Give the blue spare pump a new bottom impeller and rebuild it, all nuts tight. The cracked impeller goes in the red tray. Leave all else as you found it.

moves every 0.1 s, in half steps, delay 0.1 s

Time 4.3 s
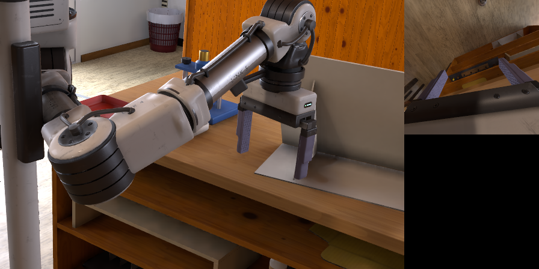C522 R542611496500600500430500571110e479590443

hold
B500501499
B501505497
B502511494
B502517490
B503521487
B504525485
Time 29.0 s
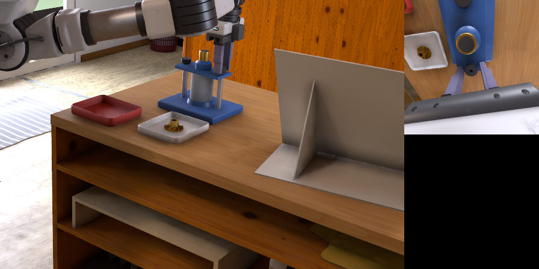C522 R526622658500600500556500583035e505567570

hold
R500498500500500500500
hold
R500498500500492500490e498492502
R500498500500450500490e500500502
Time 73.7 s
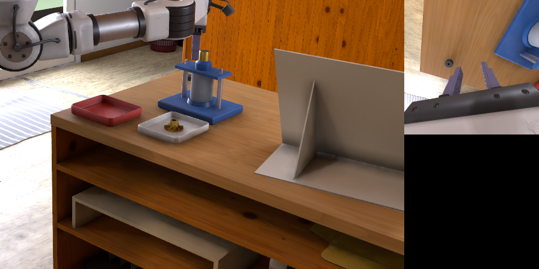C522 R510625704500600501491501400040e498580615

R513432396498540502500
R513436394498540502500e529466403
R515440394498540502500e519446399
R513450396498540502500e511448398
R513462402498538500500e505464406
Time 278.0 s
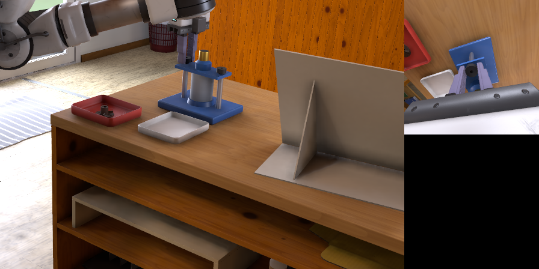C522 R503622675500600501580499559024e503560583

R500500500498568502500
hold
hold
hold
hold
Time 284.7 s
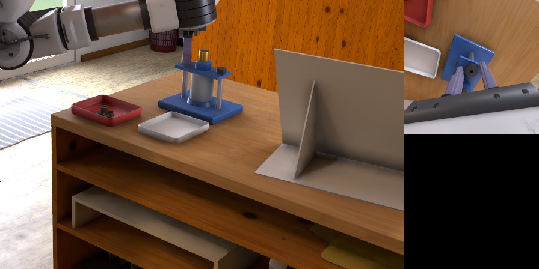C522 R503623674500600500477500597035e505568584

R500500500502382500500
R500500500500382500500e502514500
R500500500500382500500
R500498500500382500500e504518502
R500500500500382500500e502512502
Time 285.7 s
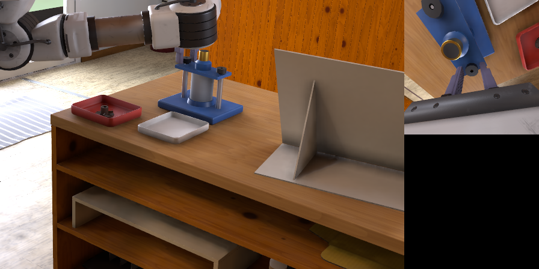C522 R503623675500600500438500422035e507577585

R502500500500382500500e500506502
R500502500500390500478
R500500498500432500500
R500500500502476500500
hold
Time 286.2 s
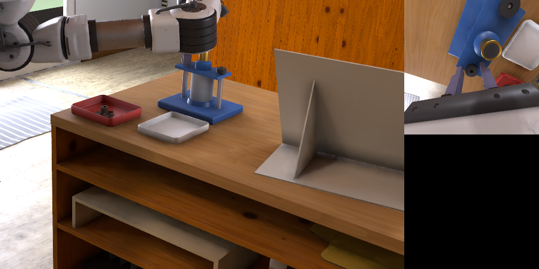C522 R503623674500600500507500400033e507579585

R500500500500500500500
hold
R500500500500508500490
R500500500500550500490e500492498
R500500500498594500500
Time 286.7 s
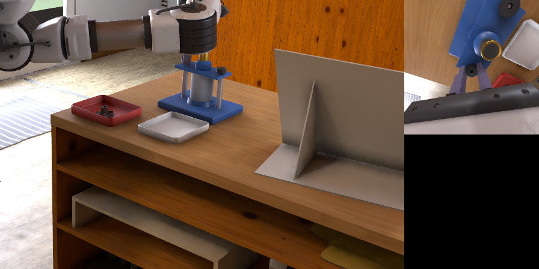C522 R504623674500600501492501400023e507579585

R500500500498614500500e498484500
R500500500498618500500
R500500502498618500500e498486502
R500500502498618500500
R500500502498618502500e498484502
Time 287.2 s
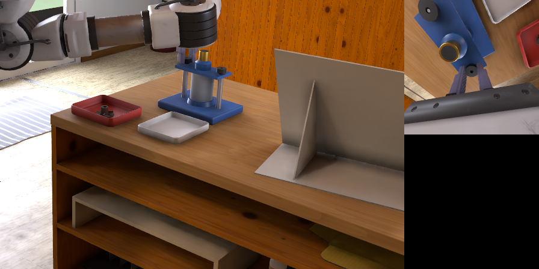C522 R503623674500600501413501451023e506576584

R500500502498618502500
R500500502498618502500e496480502
R500500502498618502500
R500500502498620502500e496482500
R500500502500620500500
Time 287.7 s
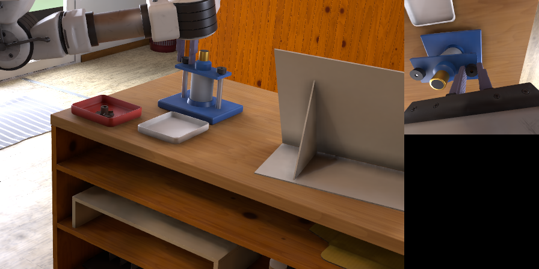C522 R503623674500600500425500566023e506570584

R502500502500618500500e496482500
R502500502498618500500
R502500502498618500500e494476500
R502500500500618500500
R502500500498618500500e494476500
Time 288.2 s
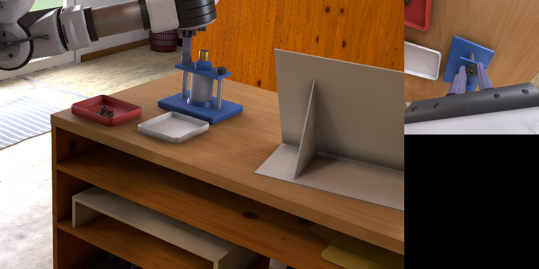C522 R503623674500600500515500599023e505566584

R502500500498618500500
R500500500498618500500e492474502
R500502500498610500512
R500502500498568500500e494482502
hold
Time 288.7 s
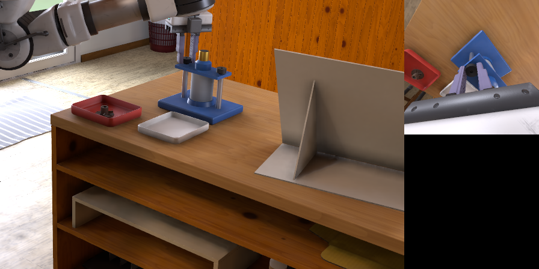C522 R503623675500600501594499534023e503559584

hold
R500500500
hold
hold
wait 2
R500498500500450500500
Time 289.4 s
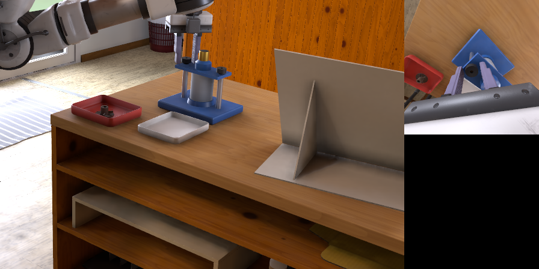C522 R503623675500600500594500533035e503559584

R500498500502400500500e508524498
R502502500502384502500e506520498
R500502500500384500500
R500500500500382500500
R500500500500380500500e506524500
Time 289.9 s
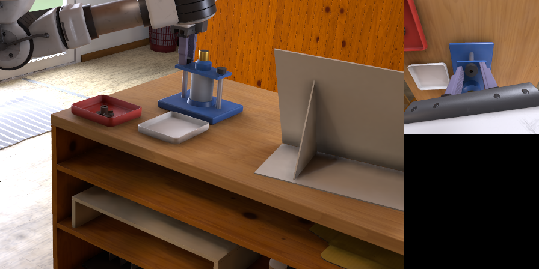C522 R503623675500600500520500598035e505566584

R500500500502382500500
R498500500502382500500e504516500
R500500500500382500500
R502500500500382500500e504518502
R500500500500382500500
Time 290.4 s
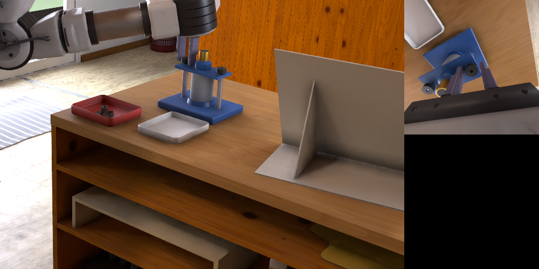C522 R503623675500600500421500561035e506571584

R500500500500382500500e502514500
R500500500502382500500
R500500500502382500500e502512500
R500500500500382500500
R500500500500382498500e502512502
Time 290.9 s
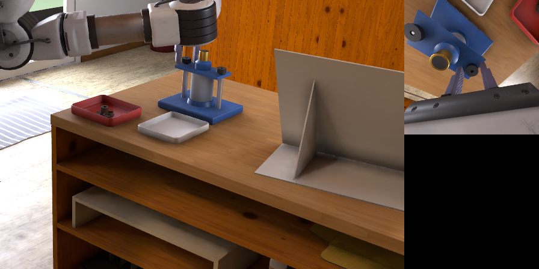C522 R503623675500600500410500456035e506576585

R500500500502382500500
R500500500502382500500e500508500
R500500500500382500500
R500500500500390500477e500506502
R500500500500432500500
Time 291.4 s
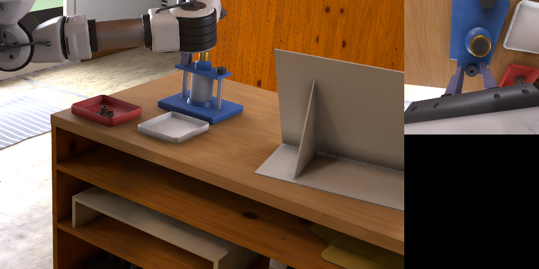C522 R503623675500600500498500400035e507578585

R500500498500476500500
R500500500
hold
hold
R500500500500508500490
R500500500500550500500
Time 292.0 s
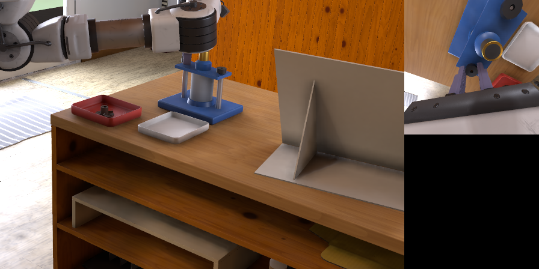C522 R503623674500600500509500400024e507579585

R500500500500594500500e500492498
R500500500500614500500
R500500500500618500500e498486498
R500500500498618500500
R500500502498618500500e498486500
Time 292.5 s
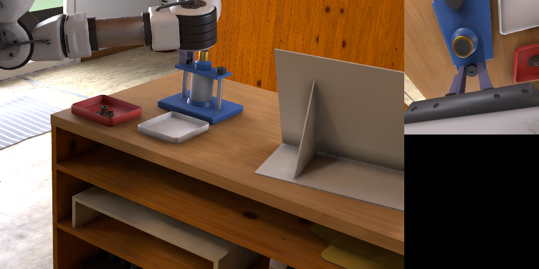C522 R503623674500600501434500425024e507577584

R500500502498618500500
R500500502498618500500e498484500
R500500502498618500500
R500500502500618500500e496480500
R500500502500618500500
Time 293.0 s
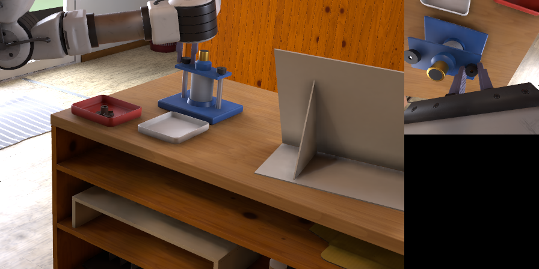C522 R503623674500600500407500536024e506572584

R500500502498618500500e496482500
R500500500498618500500
R502500500498620500500e496478500
R500500500498620500500
R500502500498618500500e494476502
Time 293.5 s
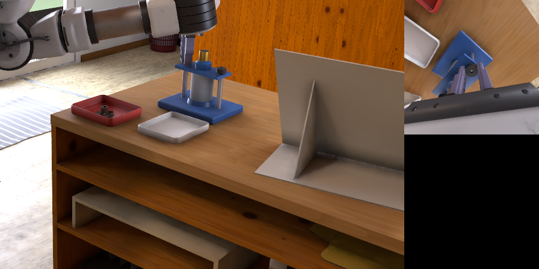C522 R503623674500600501492499600024e505567583

R500502500498618500500
R500502500498618500500e492474504
R500502500498618500500
R500502500498610502511e492476504
R500502500498570502500
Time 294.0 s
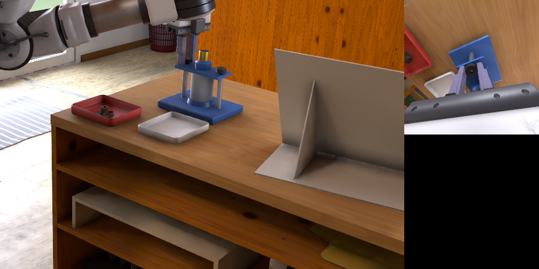C522 R503623675500600501586499552024e503560583

R500502500498526500500
R500502500498506500500
hold
R500498500
hold
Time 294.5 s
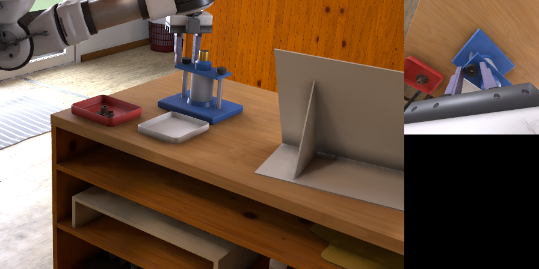C522 R503623675500600500595500532035e503559584

hold
hold
R500500500500450500500
R500500500500400500500e508524498
R500502500500382502500
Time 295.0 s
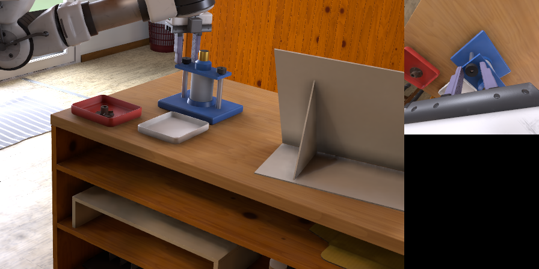C522 R503623675500600500577500564035e503562584

R500500500502382500500e506520498
R500500500502382500500
R500498500500382500500e506522500
R500500500500382500500
R500500500500382500500e504518502
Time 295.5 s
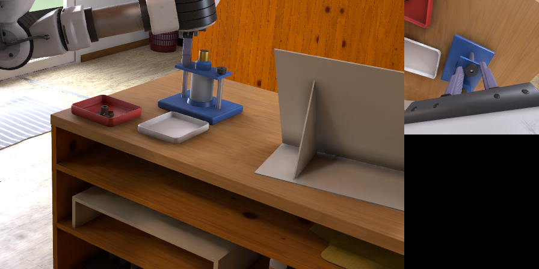C522 R503623675500600500477500597035e505569584

R500502500500382500500
R500500500502382500500e502514502
R500500500502382500500
R500500500500382500500e502512502
R500500500500382500500
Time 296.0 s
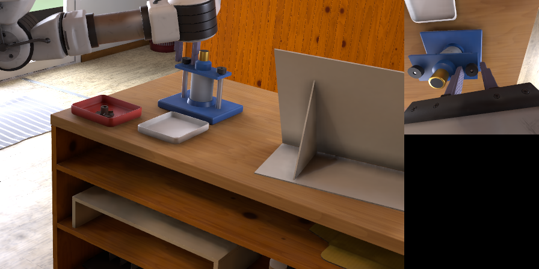C522 R503623674500600501405500532035e506573584

R500500500500382500500e502512502
R500502500500382500500
R500500500502382500500e502512502
R500500500502382500500
R502500500502390498477e502512502
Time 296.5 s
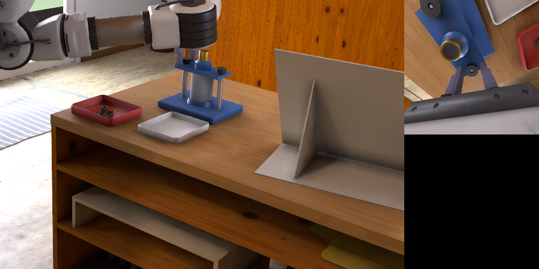C522 R503623674500600500437500422035e507577584

R500500500500432500500
R500500500500476500500
hold
hold
hold
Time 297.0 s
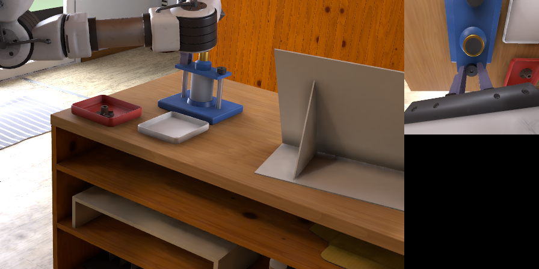C522 R503623674500600500464500407024e507578585

R500500500500508500490
R500498500500550500500e498488500
R500496500500594500500
R500494500498614500500
R500492500498618500500e498482502
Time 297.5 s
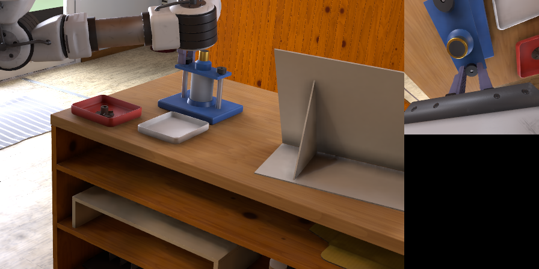C522 R503623674500600500418500442024e507577584

R500492500498618500500e496474500
R500492500500618500500e496476500
R500492500500618500500e498484500
R500492500498618500500e498484500
R500492500498618500500e496478502
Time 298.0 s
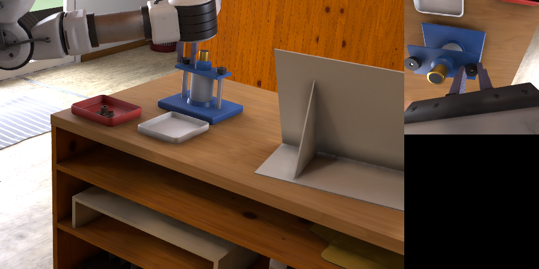C522 R503623674500600500412500547024e506572584

R500492500498620500500e494474500
R500492500498620500500e494476500
R500492500498620500500e494476502
R500492500498622498500e494476502
R500494500498622498490e494474500
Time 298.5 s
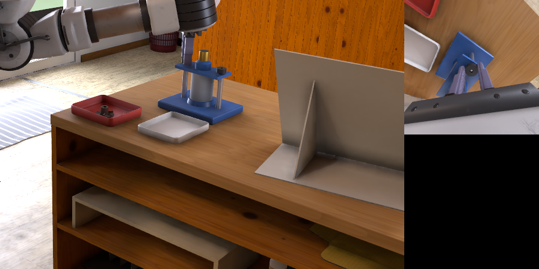C522 R504623674500600500503500600026e505566584

R500494500500622500490
R500496500500620500490e492472500
R500496500500622500490
R500498500498614500490
R500498500498572500490e494482502
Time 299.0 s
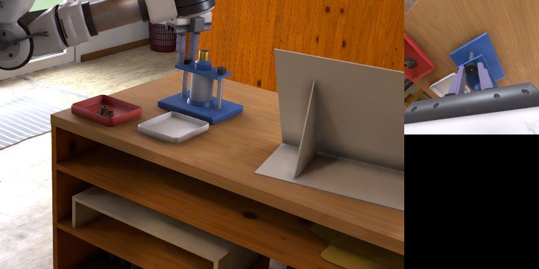C522 R503622674500600500590500543025e503560584

R500498500500528500490
R500498500500506500490
R500498500500502500490
R500498500500502500490
hold
hold
R500498500500500500512
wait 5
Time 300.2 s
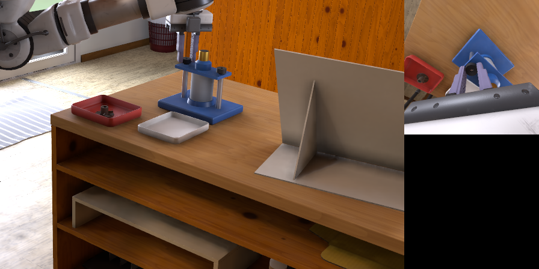C522 R503622675500600500595500533023e502559584

hold
hold
R500494500
R500478500
R496452496
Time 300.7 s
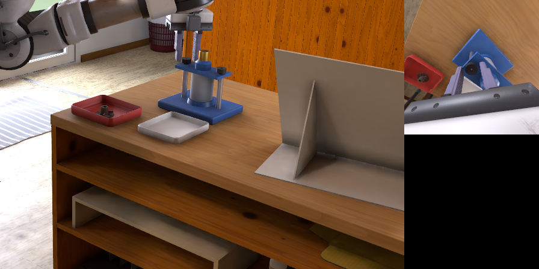C522 R504620675500600500595500533035e502558584

R490426490e486462490
R484408484500500500525e484458486
R481402479e492478486
R483422479e496490488
R486452484
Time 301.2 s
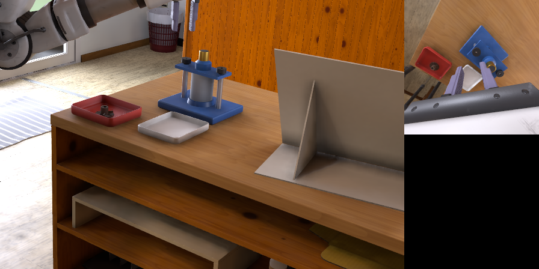C522 R499597670500600501595500533035e500551580

R490478490
R496492496
hold
hold
hold
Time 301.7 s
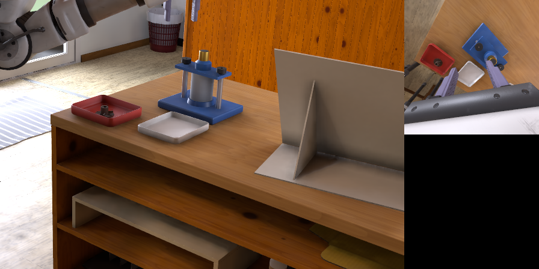C522 R498594669500600500595500532060e499550579

hold
hold
hold
hold
hold
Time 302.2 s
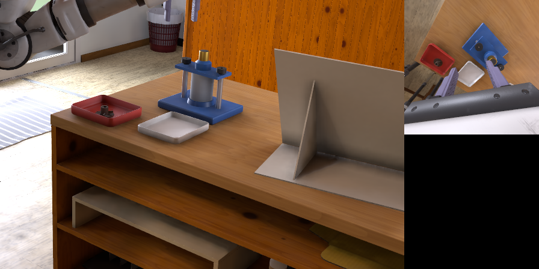C522 R498594669500600500595500533060e499550579

done
